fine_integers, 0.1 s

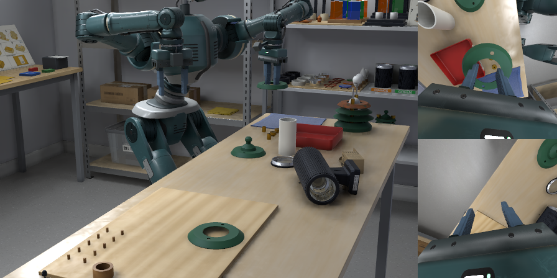R 442 -418 1004, 0 0 -100, 32 95 0, 60. L 400 85 964, 0 0 -100, -98 21 0, 39. Base. Camera 1707 -1483 1311, -70 67 -27, 69 72 -1
44245,-41798,100436,5033,30972,-4,6043,39975,8460,96367,19779,-24384,27,3946,0,0,0

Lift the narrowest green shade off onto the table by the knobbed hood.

44251,-41778,100454,5032,30971,4,6043,38228,3778,95167,18586,-25304,25,4362,10,-1,-1
